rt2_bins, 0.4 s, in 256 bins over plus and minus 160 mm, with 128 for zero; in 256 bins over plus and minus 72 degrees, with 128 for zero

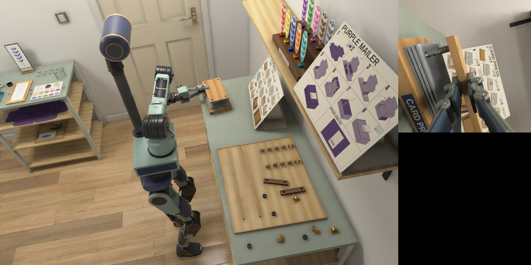R 329 534 95, 100 9 3, -3 1 100, 11. Base. Camera 222 -1045 1399, 0 68 -73, 98 -14 -12

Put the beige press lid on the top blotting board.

0 128 128 116 127 135 128 255 128 128 128
